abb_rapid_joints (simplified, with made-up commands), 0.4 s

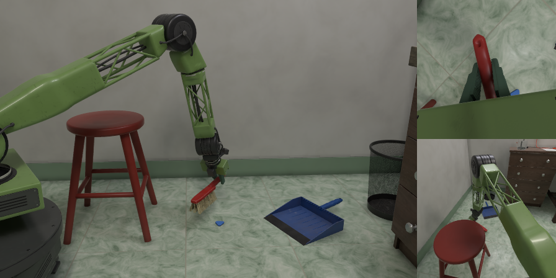R joints -2 64 103 -41 -17 -161, 953 74 122, 43 20 -88, 43 -90 0, 21. Torso joints 129. Base. Camera -14 -1145 824, 57 76 -31, 80 -60 0
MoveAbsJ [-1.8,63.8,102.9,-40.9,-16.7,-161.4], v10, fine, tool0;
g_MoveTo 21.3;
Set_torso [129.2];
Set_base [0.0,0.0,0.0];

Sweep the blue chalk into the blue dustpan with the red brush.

MoveAbsJ [-1.2,67.6,100.5,-38.2,-17.2,-164.5], v150, fine, tool0;
g_MoveTo 0.2;
Set_base [-0.3,-0.1,0.0];
